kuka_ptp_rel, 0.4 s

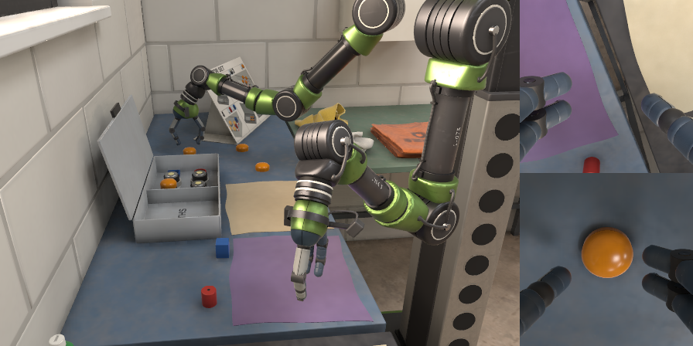R joints 33 36 69 27 -75 137, 647 -530 52, 0 0 -100, -99 -17 0, 53, tips 0 -36 146, 12 35 146, -12 34 146. L joints 23 -4 138 -26 -100 -151, 376 397 119, 0 0 -100, 43 90 0, 52, tips 0 35 146, 12 -34 146, -12 -34 146. Torso joints 568. Base. Camera 502 1003 594, -7 -91 -41, -100 8 -1

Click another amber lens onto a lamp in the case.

R: PTP_REL {A1 -0.04, A2 -0.47, A3 -2.31, A4 0.36, A5 2.49, A6 -1.27}
R: GRIP(58.1)
L: GRIP(52.5)
